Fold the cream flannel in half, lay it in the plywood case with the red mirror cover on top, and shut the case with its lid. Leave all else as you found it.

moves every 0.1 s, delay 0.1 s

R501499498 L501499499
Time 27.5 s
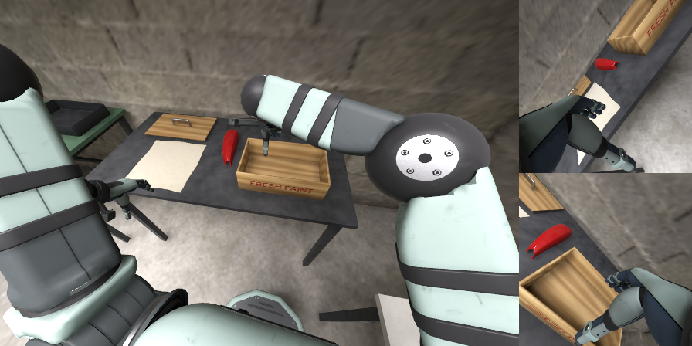C550 R506591358500600499525501597081t513490603i518589604m503589605r489590602e539532281 L406617320500600499475499403081t513510603i518411604m503411605r489410602e432516290

Re500504503
Re502509507
R501500499e504513509
Re503514509
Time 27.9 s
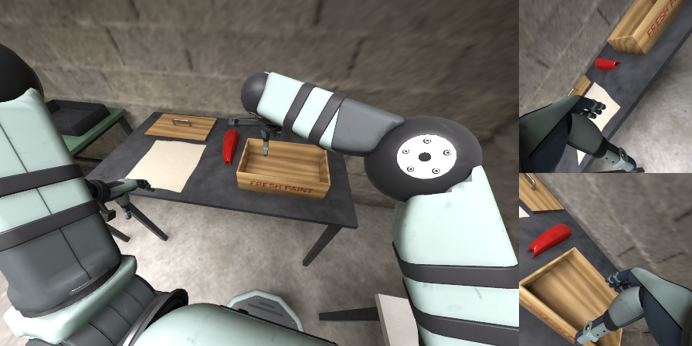C550 R506591358500600499525501597081t513490603i518589604m503589605r489590602e541535283 L407617320500600499475499403081t513510603i518411604m503411605r489410602e432516290

Re502513508
hold
hold
hold
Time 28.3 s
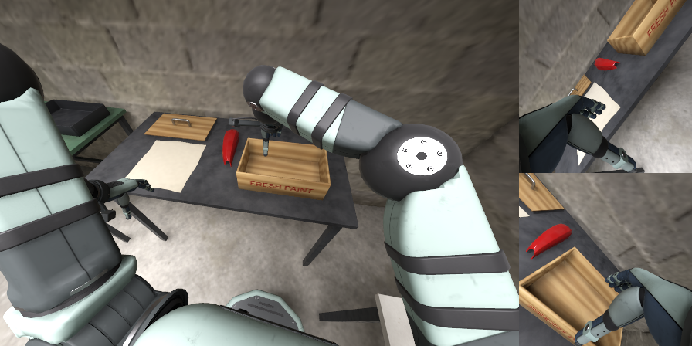C550 R506591358500600499525501597081t513490603i518589604m503589605r489590602e542537285 L407617320500600499475499403081t513510603i518411604m503411605r489410602e432516290

hold
B501504502
B503511504
B505519507
B507526511
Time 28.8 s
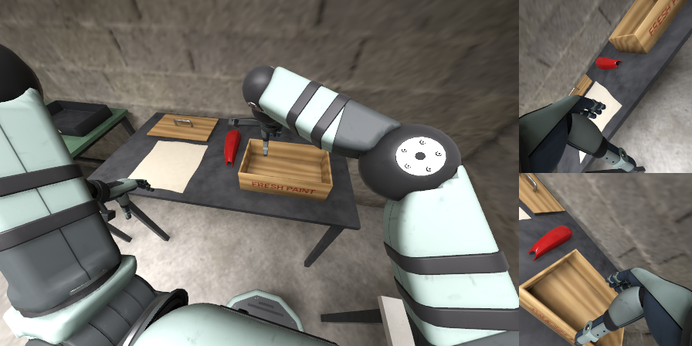C549 R505591359499600500525501597081t513490603i518589604m503589605r489590602e540538285 L406616320499600499475499403081t513510603i518411604m503411605r489410602e431516291

B508533514
B510539516
B511545518
B512549520
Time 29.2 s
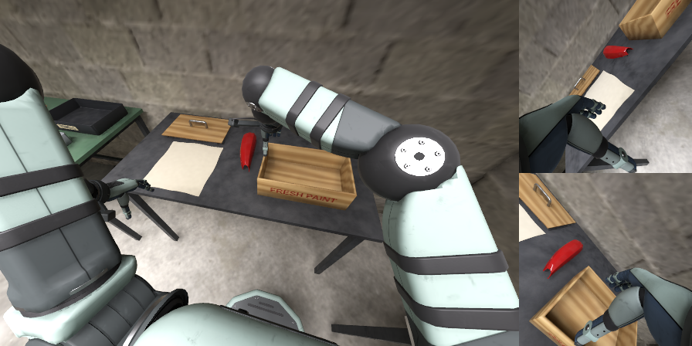C550 R506591358500600499525501597081t513490603i518589604m503589605r489590602e541538285 L406617320500600499475499403081t513510603i518411604m503411605r489410602e432516290

B513553521
B514555522
B514558523
B514559524
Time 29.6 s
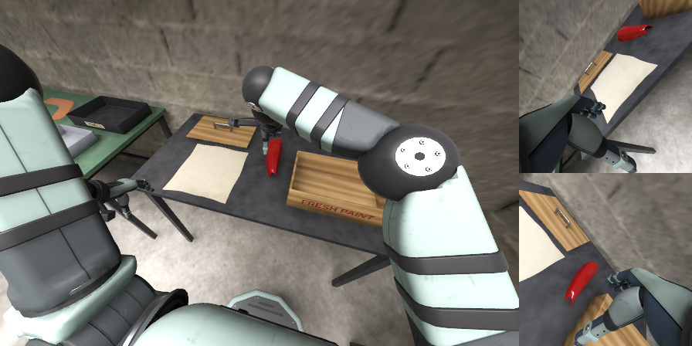C550 R506591358500600499525501597081t513490603i518589604m503589605r489590602e541537285 L406617320500600499475499403081t513510603i518411604m503411605r489410602e432516290

R501499498 L500499498 B514559524
B514557523
B514554522
B513550521
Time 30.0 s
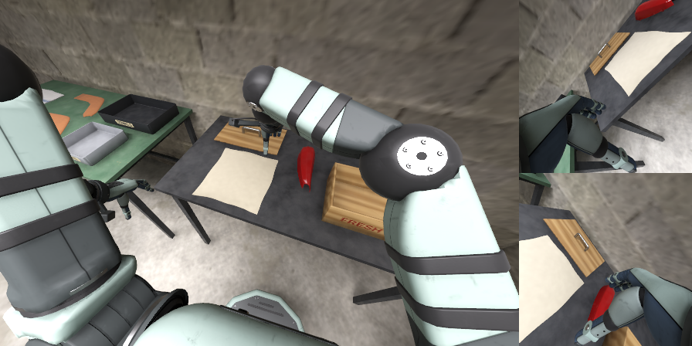C550 R506591358500600499525501597081t513490603i518589604m503589605r489590602e543537284 L407617319500600499475499403081t513510603i518411604m503411605r489410602e433515290

B512547519
B510542517
B509537515
B508530512
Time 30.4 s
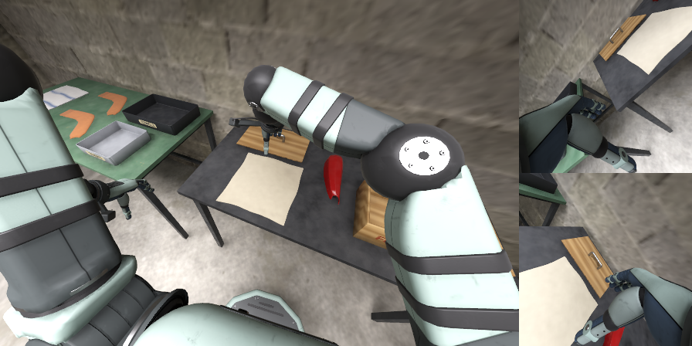C550 R506591358500600499525501597081t513490603i518589604m503589605r489590602e543537284 L407617319500600499475499403081t513510603i518411604m503411605r489410602e433515289

B506523509
B504515506
B502507503
hold
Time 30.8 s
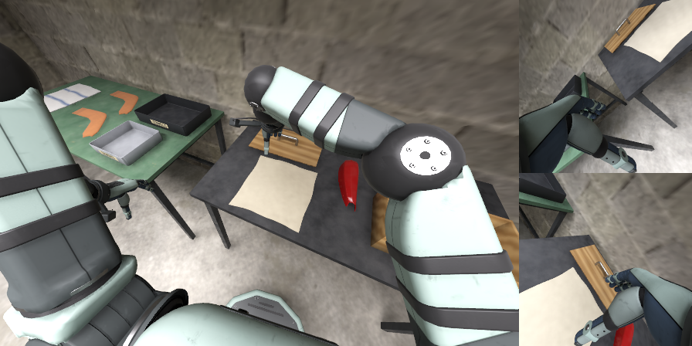C550 R507591358500600499525501597081t513490603i518589604m503589605r489590602e544537284 L407617319500600499475499403081t513510603i518411604m503411605r489410602e434515289

hold
hold
hold
R500502499 L501501501
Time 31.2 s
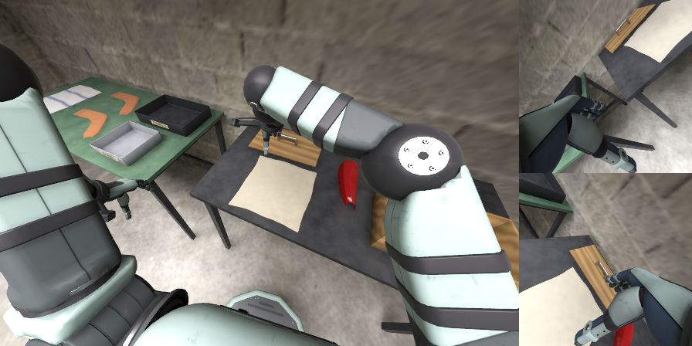C550 R506591358500600499525501597081t513490603i518589604m503589605r489590602e541537285 L406617320500600499475499403081t513510603i518411604m503411605r489410602e432516290

R508512496501501500500t500503501i500497501m500496500r500496500e511499501 L513503507501501500500t500497501i500503501m500504500r500504500
R518524492502503500500t500507501i500493501m500493500r500493500e520497501 L527506513t500493501i500507501m500507500r500507500
R526533489502504500500t500510501i500490501m500490500r500490500e523497500 L539509519501502500500t500490501i500510501m500510500r500510500
R529540487502504499500t500511500i500489500m500489500r500490500e522501501 L544511523501503500500t500489500i500511500m500511500r500511500
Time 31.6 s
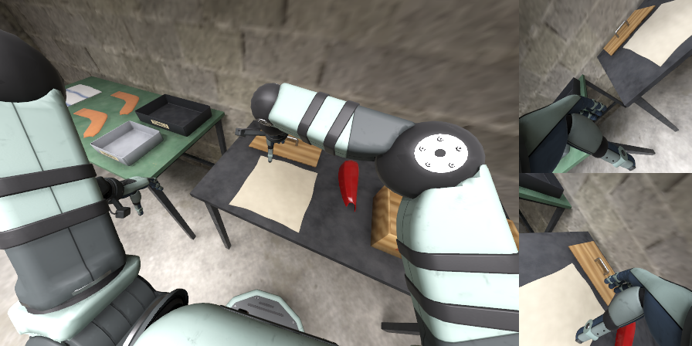C550 R513601356500600501528499596074t513496605i518582606m503583605r490583602e550536285 L417620326500600500473500404073t513504605i518418606m503417605r489417602e440517294

R528543486502504499500t500506500i500496500m500498500r500494500 L544512525501503500500t500494500i500504500m500502500r500506500
R527542487502504499500t500511501i500495501m500497500r500494500 L543512525502502499500t500489501i500505501m500503500r500506500
R528542487502504499500t500501500i500499500r500499500 L544513524502502499500t500499500i500501500r500501500
R528542487502504499500t500502500i500497500m500495500r500497500 L544512524502503500500t500498500i500503500m500505500r500503500
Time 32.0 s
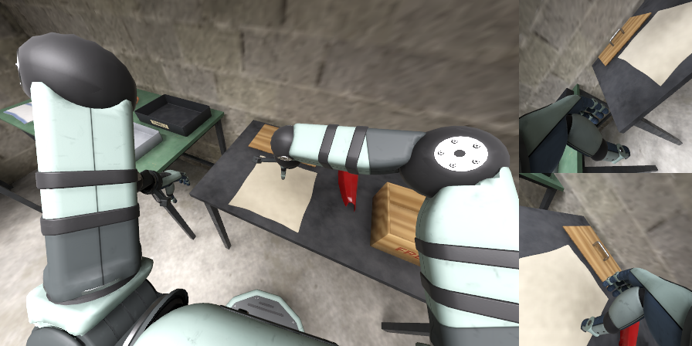C550 R525620350502600504534495594058t513506605i518575606m503577605r490575602e559541287 L436626337501600502469502405057t513494605i518425606m503423605r490425602e455522300

R528542487502504499500i500499499m500495500r500498500 L544512524502503500500i500501499m500505500r500502500
R527541487502504499500t500505500i500498500m500498500 L545512524502503499500t500495500i500502500m500502500
R522534489502504500500t501522497i500489499m500494499 L544512524502503499500t501478497i500511499m500506499e534515501
R517525491501503500500t500499500i500499500m500499500 L544513524501503500500t500501500i500501500m500501500e521509499
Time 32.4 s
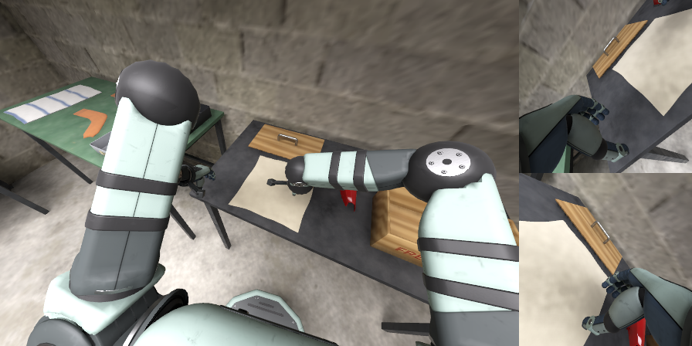C550 R535637345503600507540492591048t513512605i518571606m503573605r490574602e565549289 L456632348502600504465504407048t513489605i518429606m503427605r490426602e471529301

R509514494t500494500 L544513525501502500500t500506500e507503500
L543511525502502500500e500503503
Rt500495500 L542511525502503500500e501508506
L541512523502503500500e501512509
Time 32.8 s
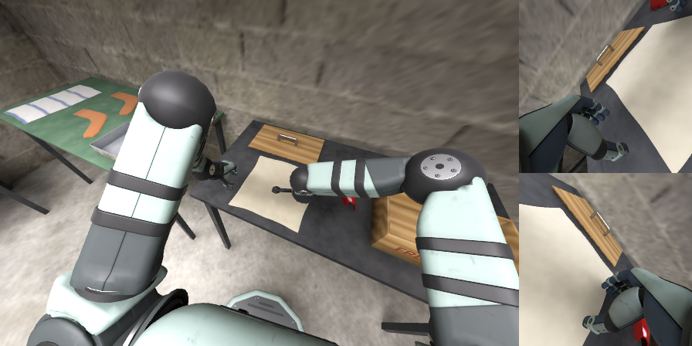C550 R538641344503600507541492591054t513506605i518572605m503572605r490573602e566551290 L475638360503600506461506408053t513494605i518428605m503428605r490427602e473531302

L536510520502502500500e504514508
L527507515e508514506
L515504507501501500500e507509503
L505500501e503504502
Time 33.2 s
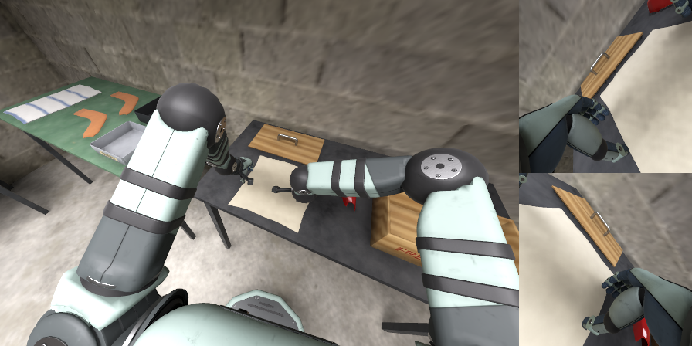C550 R538641344503600507541492591054t513506605i518572605m503572605r490573602e566551290 L487641366503600507459508409054t513494605i518428605m503428605r490427602e475535304

R500499499 Le500502501
hold
R501502499 L499501499
R501513499 L500512499
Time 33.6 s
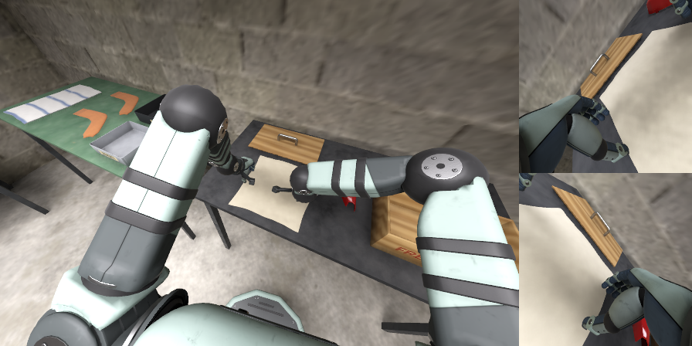C550 R538641344503600507541492591054t513506605i518572605m503572605r490573602e566551290 L488642367503600507459508409054t513494605i518428605m503428605r490427602e475535304

R502525499 L501524499
R502524500 L501524500
R500517500 L501517500
R500509498 L500509498
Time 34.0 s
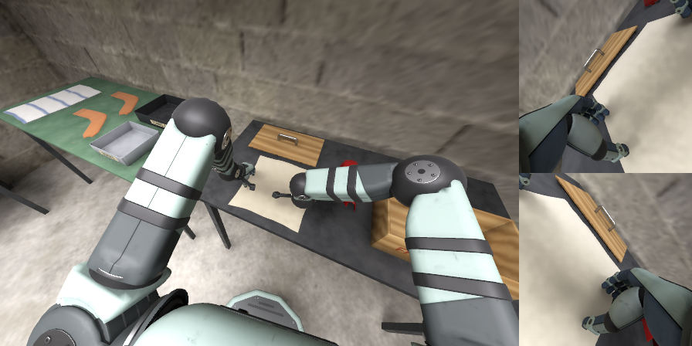C550 R538651344503600507541492591054t513506605i518572605m503572605r490573602e565557291 L488651366503600507459508409054t513494605i518428605m503428605r490427602e475542308

R500503498 L500503498500500499500
R500501498 L500501499
R500502499 L500501500
R500502500 L500501500
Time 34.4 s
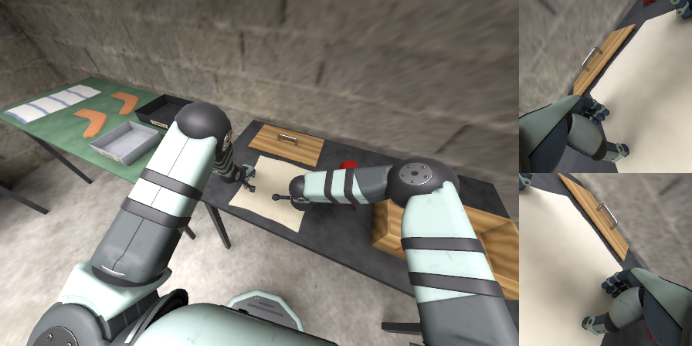C550 R538653344503600507541492591054t513506605i518572605m503572605r490573602e565559292 L488653367504600507459508409054t513494605i518428605m503428605r490427602e475544309

L500502499
R500502499 L500502499
hold
Rt500501500 L500502499
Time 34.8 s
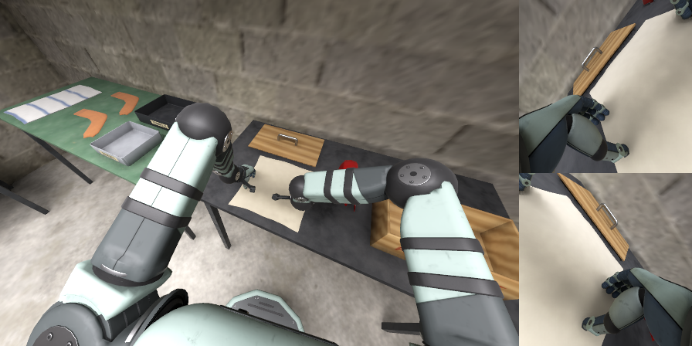C550 R538653344503600507541492591055t512505605i518572605m503572605r490573602e565559293 L488653367504600507459508409054t513495605i518428605m503428605r490427602e475544310

Lt500499500
hold
Rt501501500
R501501500501500499500 L500502500
R503501503 L502502503
R505501508t501502500 L504502507
R506501511 L505501510
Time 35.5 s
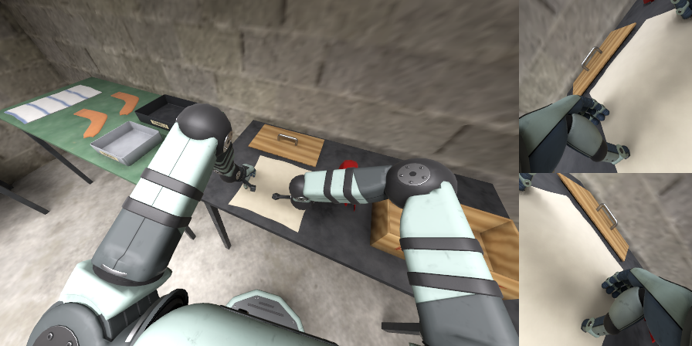C549 R539653346503600507541492591057t512503604i518572605m503572605r490573602e565559293 L489653369504600507459508409058t512498604i518428605m503428605r490427602e475545311

R506501511t501505500 L505501512t500494500
R506501511t501507500 L506501512t500493500
R506500511t501508500 L506500511501501500500t500491500
R507500511t501509500 L505500511t500491500
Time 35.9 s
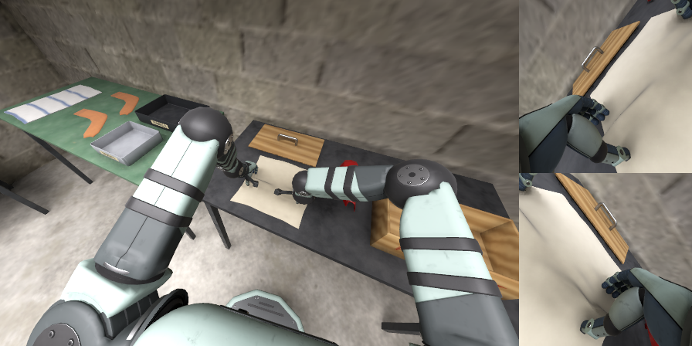C550 R541653351504600507541492591056t513504604i518572605m503572605r490573602e565560293 L491653374504600507459508409056t512496604i518428605m503428605r490427602e475547311

R506500510t500507500 L505500510t500493500
R505500510t500506500 L505501510
R505500511 L505500510
R505500510 L505500510
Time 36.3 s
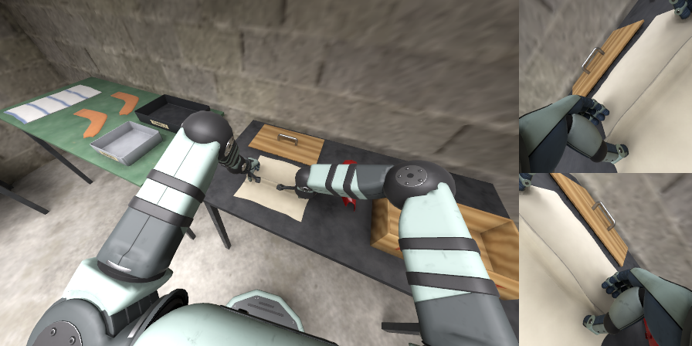C550 R543653355504600507541492591052t513508604i518572605m503572605r490573602e565560293 L493653378504600507459508409053t512493604i518428605m503428605r490427602e475549312

R505501510 L505500510
R506501510t500502501 L505500510t501496500
R506500509t500503501 L505501510
R504501506 L504501506t501498501
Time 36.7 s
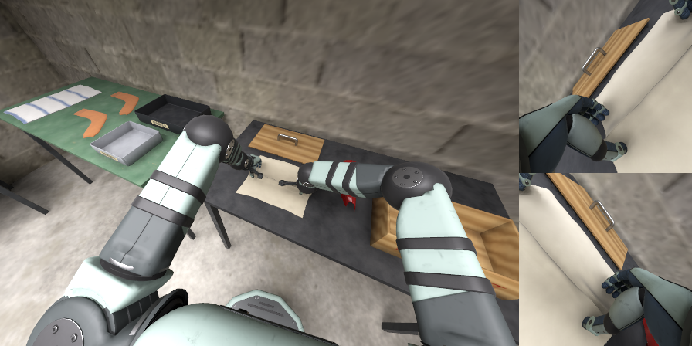C550 R546653360504600507541492591054t513506605i518572605m503572605r490573602e565562293 L495653383504600507459508409052t513492604i518428605m503428605r490427602e475552313

Lt500498501
R501501500t500504500
Lt501497500
Rt500502500i500499500m500498500r500498500 Lt501498500i500501500m500502500r500502500
R500501499500500500500t500504500i500495500m500495500r500495500 L500501499500500500500t500496500i500505500m500505500r500505500
L500501498r500505500
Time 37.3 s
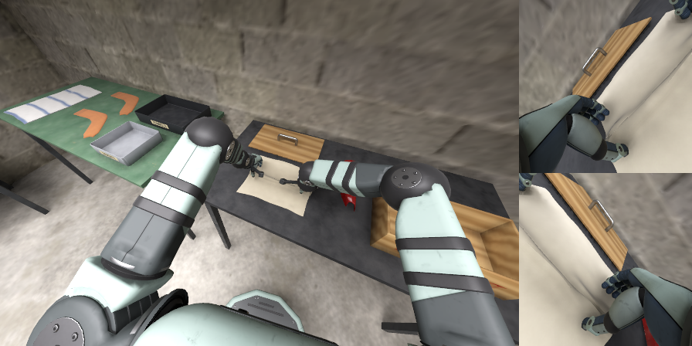C550 R546653361504600507541492591054t513505605i518572605m503571605r490573602e565562293 L496653384504600507459508409053t512494605i518428605m503429605r490428602e475552314

R500501498500500500500i500495500m500495500r500495500 L499500498499500501500i500505500m500505500r500505500
Rt500504500i500495500m500495500r500495500 L499500498i500505500m500505500r500505500
R500500497499500501500t500504500i500495500m500495500r500495500 L500500498t500497500i500505500m500505500r500505500
Rt500505500i500495500m500495500r500495500 L500500497500500500500t500497500i500505500m500505500r500505500
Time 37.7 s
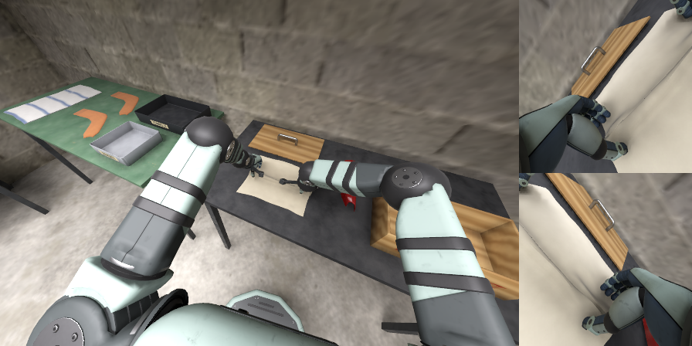C550 R546653360503600506541493591046t513507605i518565605m503565605r490566602e565561293 L495653383503600505459506409044t512492605i518435605m504435605r490434602e475552313

R500500498t500505500i500495500m500495500r500495500 L499500497t500496500i500505500m500505500r500505500
R499500497500500500500i500495500m500495500r500495500 L499500497499500500500t501496500i500505500m500505500r500505500
R499500497499500500500t500505500i500495500m500495500r500495500 Lt501495500i500505500m500505500r500505500
Rt500505500i500494500m500495500r500495500 L500500498t500495500i500506500m500505500r500505500
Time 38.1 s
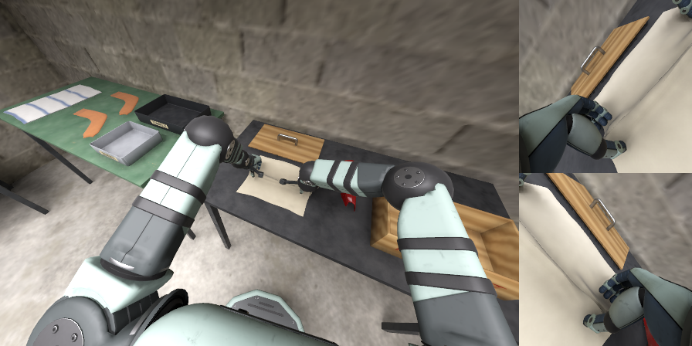C550 R545653359502600505541495591037t513510605i518559605m504559605r490560602e565561293 L495653382503600504459505409035t512488605i518441605m504441605r490440602e475552313

R500500498t499506500i500494500m500495500r500495500 L500500498499500501500t500494500i500506500m500505500r500505500
R500500498499500500500i500494500m500495500r500495500 L500500498t500494500i500506500m500505500r500505500
R500501498t500507500i500494500m500495500r500495500 L499501498t500493500i500506500m500505500r500505500
R499501498500500501500t500507500i500494500m500495500r500495500 L499501497t500493500i500506500m500505500r500505500
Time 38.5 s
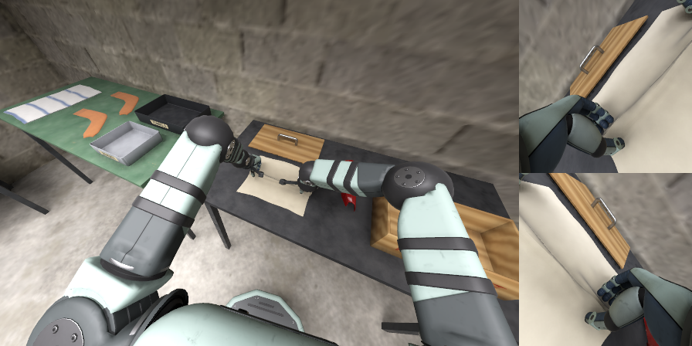C550 R545653359502600503541496591026t513514605i518552606m504553605r490554602e565561293 L495653381502600503459504409024t512484605i518448606m504447605r490446602e475551313

R499501497499500501500t500507500i500494500m500495500r500495500 L499501497499500500500t500492500i500506500m500505500r500505500
Rt500508500i500494500m500495500r500495500 Lt500492500i500506500m500505500r500505500
R500501499t500508500i500493500m500495500r500495500 L500501499499500501500t500491499i500506499m500505499r500505500
R500501498500500500500t500509500i500493499m500494500r500494500 Lt500495499i500507499m500506500r500505500
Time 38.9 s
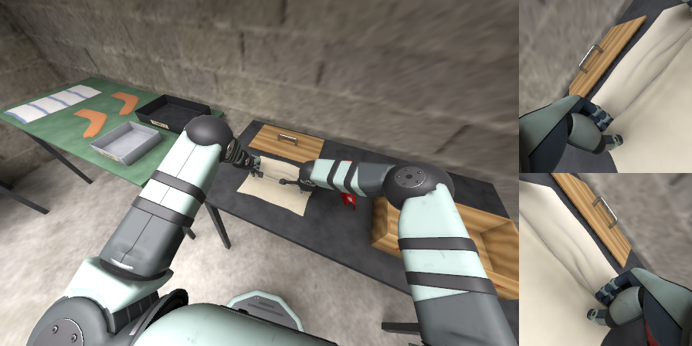C550 R545653358501600502541498591015t512519605i518546606m504547606r490548602e566561293 L495653381501600502459502409013t512479606i518454606m504453606r490452602e475551313

R500502498499500500500t500505499i500493498m500494500r500494500 L499501499i500506499m500505500r500505500
R500502498m500494500r500494500 L499501498499500500500i500505499m500505500r500505500
R500501498t500509498i500498499m500498499r500494500 Lt500497499i500502499r500506500
Rt501515497i499496499m500498498 Lt501490498i499503499m500502499
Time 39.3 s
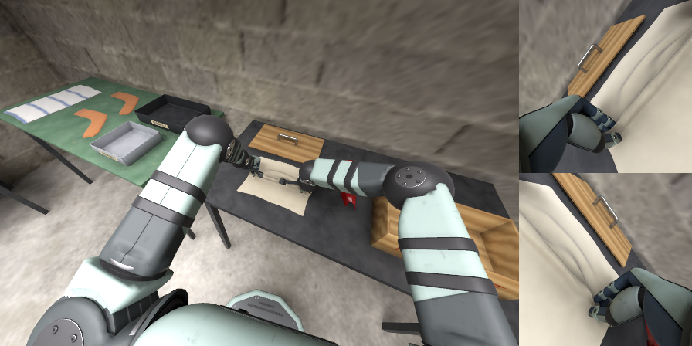C550 R545653358501600501541498591005t512523605i518539604m503542606r490541603e565561293 L494653380501600501458501409005t512477605i518459605m503458606r490458603e475551313

Rt502519495i499494497m500496497 Lt501483496i499506498m500503498
Rt502520494i499493497m500495497 Lt502480494i499509496m500505497
Li499510496
Ri499491496 Lt502482494m501506497
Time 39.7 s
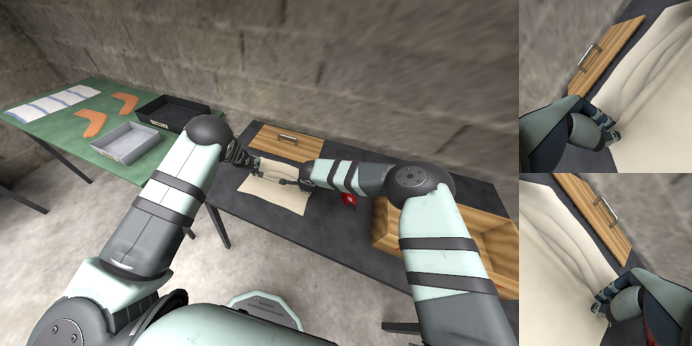C550 R545653358501600501541498591000t513529605i518540605m503542605r490538603e565561293 L494653380501600501458501409003t513473605i518458605m503458606r490462603e475551313

Ri499491496m501495498
R500500499t502518494m501495498 L499500499i499510496
R500496499500500501500 L499496499t502481494
R500490499 L499490498i498511495m500507497
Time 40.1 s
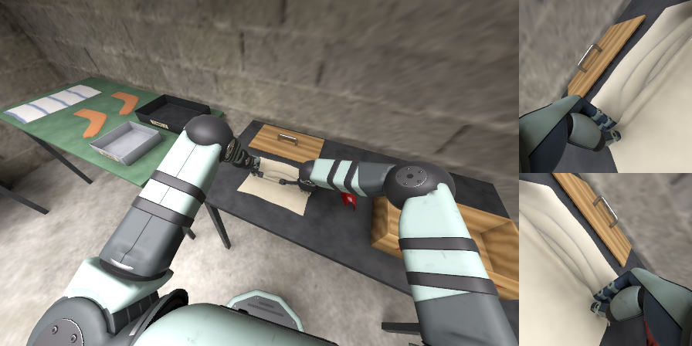C550 R545653357501600501541498591000t513529605i520539605m503540605r490538603e566560292 L494653380501600500459501409002t513473605i519459605m504458606r490462603e475550312

R500482499i496491496m501496498 L500481498
R500476498 L500476498t501481494
R500474498 L500474498m501507497
R500476499 L500476499
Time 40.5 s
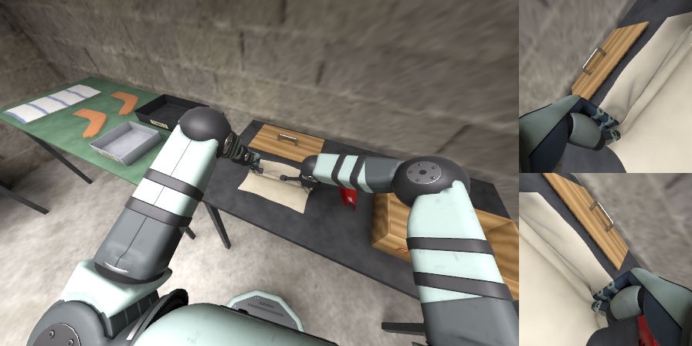C550 R545645357500600501541499591000t513531604i519539605m504539604r490538603e567554290 L494645380501600501458501409000t512472605i521460605m503459606r490462602e474543309

R500487499i497490495 L500486500m501507497
R500496499 Lt502481493
hold
Ri495491496
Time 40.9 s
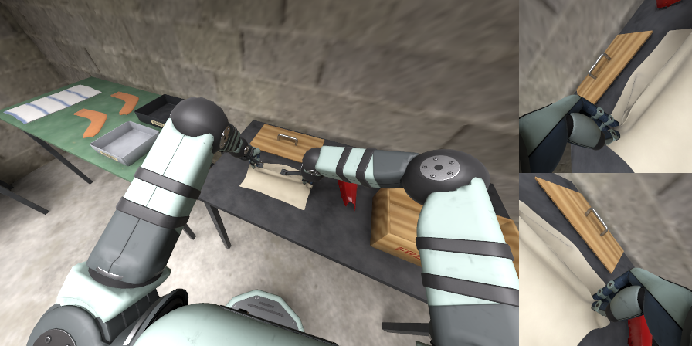C550 R544640357500600501541499591000t514531605i521539604m504539605r490538603e567552290 L494640380501600500458501409000t512472605i521460605m503459606r490462602e474541308

hold
hold
R501499498 L500498498
R501499498 L500498498
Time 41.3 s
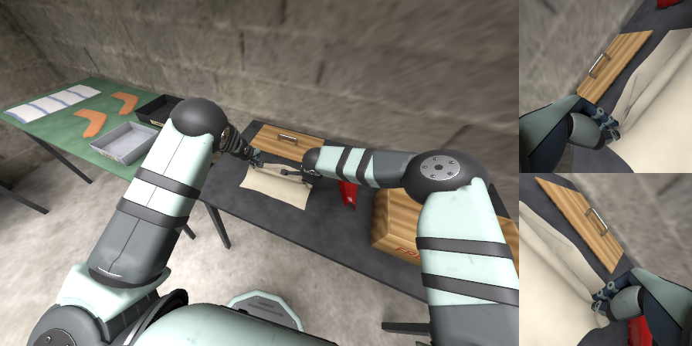C550 R544640357500600501541499591000t513530605i521538604m504539605r490538603e567552290 L494640380501600500458501409000t512472605i521460605m503459606r490462602e474541308

R500499498
hold
hold
R500497499 L499497498
R501485498 L500485497501499500500
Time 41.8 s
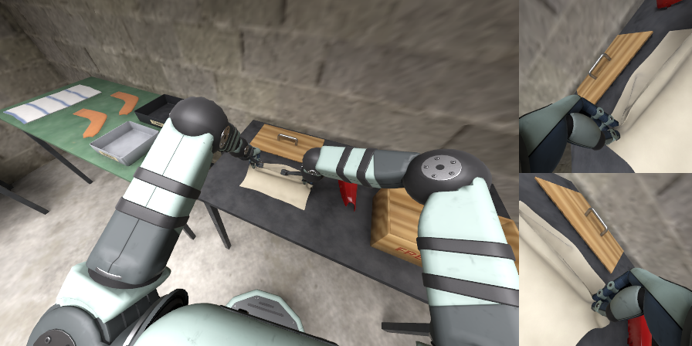C550 R545640357500600501541499591000t513530605i521538604m504539605r490538603e567551289 L494640380501600500458501409000t512472605i521460605m503459606r490462602e474541308

R501472497 L500472496
R501462496501499500500 L500461495501499500500
R502457496501498500500 L500456494501499500500
R503456496501497499500 L501456492501498500500
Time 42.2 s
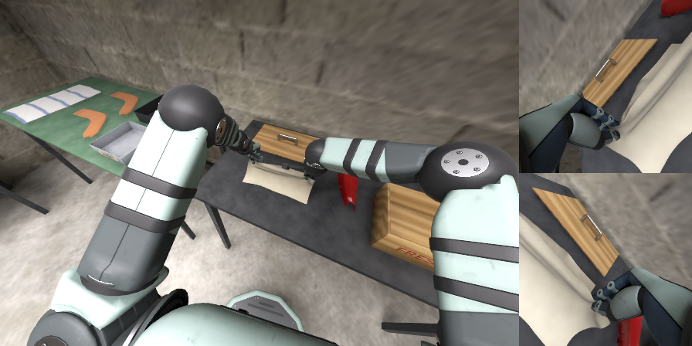C550 R545627356500600502540498592000t513530605i521538604m504539605r490538603e569542285 L494627379501600502460502408000t512472605i521460605m503459606r490462602e474530301

R505456494503496499500e512479484 L502459489502496500500e498475479
R509458489505492499500 L504464482503494500500e495474476
R511463485507488499500 L506469475504492499500e494474473
R512470485507487499500 L507474469506490499500e496476470
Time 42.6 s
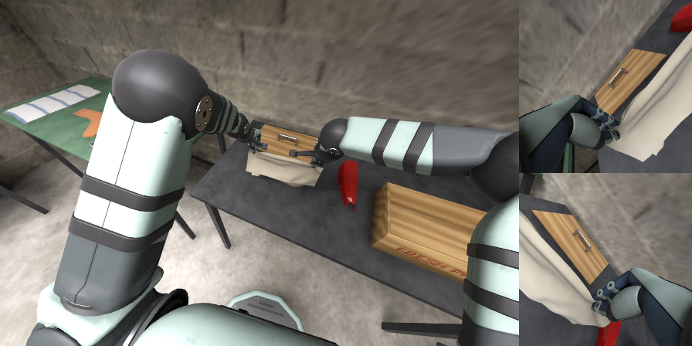C550 R548608353501600508531492595000t513531605i521538604m504539605r490538603e578532275 L496610373501600506466506406000t512472605i521460605m503459606r490462602e472518289

R513476486507488499500 L508478465507488499500e498479469
R512480486507488499500 L508480462508487499500e498482468
R511481487507488499500 L509480461508487500500e497485470
R510481487507489499500 L508479461508487500500e497488473
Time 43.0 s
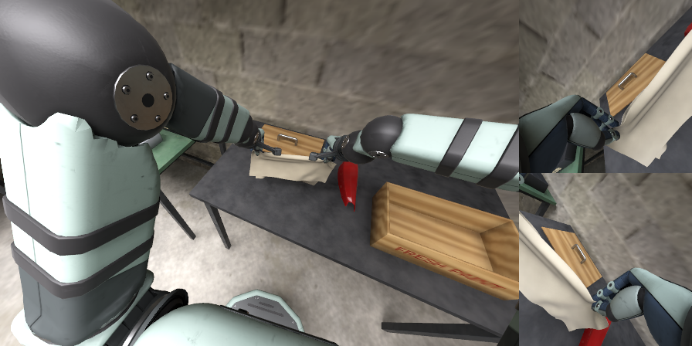C550 R553598348500598519512481597000t513531605i521538604m504539605r490538603e591529263 L499600358501599517484517403000t512472605i521460605m503459606r490462602e470509275

R509481487507489499500 L508479462508487500500e499491476
R510481487507489499500 L508479461508487499500e501493478
R510482487506489499500 L508479462508487499500e503496482
R508485489505490499500 L507482468506489500500e505498486
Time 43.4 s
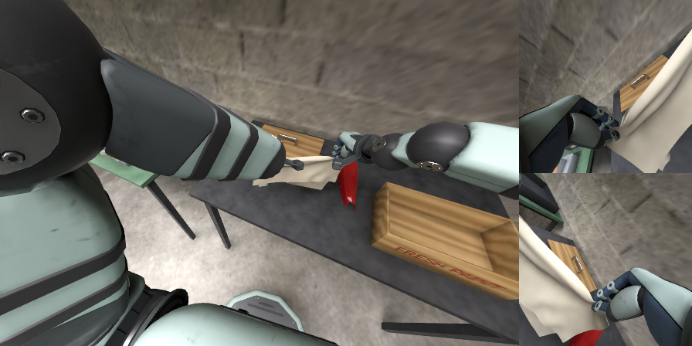C550 R558590343498595530495470595000t513530605i521538604m504539604r490538603e603531252 L503590341498596529504529404000t512472605i521460605m503459607r490462602e470506264

R506488492504493499500 L505487476505491500500e506500490
R502493496502496500500 L502493487e504501496
hold
hold
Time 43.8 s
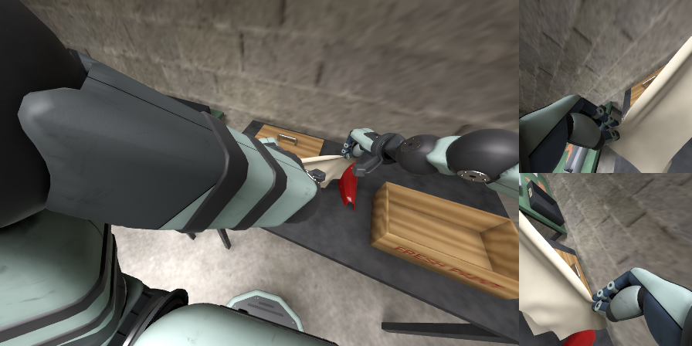C549 R560585341495594534486466593000t513531605i521538604m504539604r490538603e606533247 L506585333495594534514535407000t512472605i521460605m503459607r490462602e471505262

hold
hold
hold
hold
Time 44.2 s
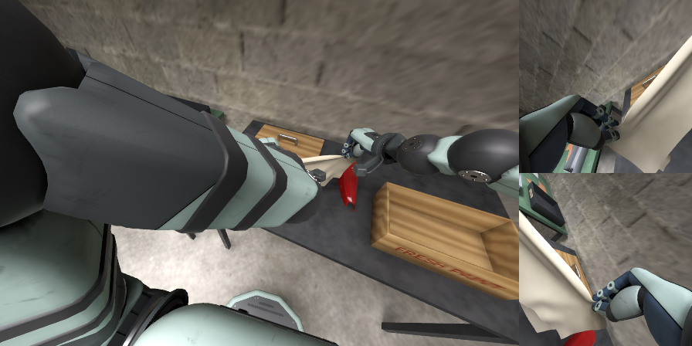C550 R560586341495594534486466593000t513531605i521538604m504539604r490538603e607533247 L506585333495594534514534407000t512472605i521460605m503459607r490462602e471505261

B501498496
B504493486
B508486473
B512478460
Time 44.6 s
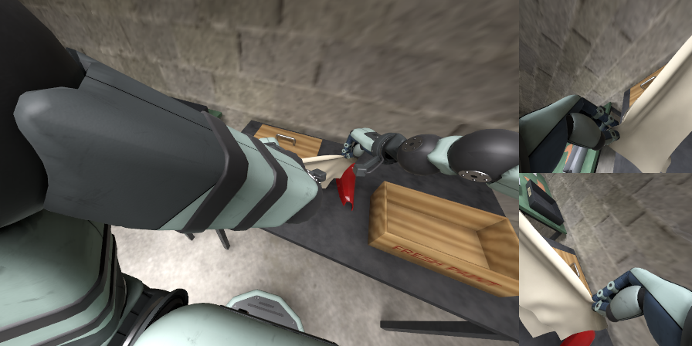C550 R560585341496594534486466593000t513531605i521538604m504539604r490538603e610533246 L506585333495594534514534407000t512472605i521460605m503459607r490462602e474506262

B515472449
B517467440
B518464432
B519462429
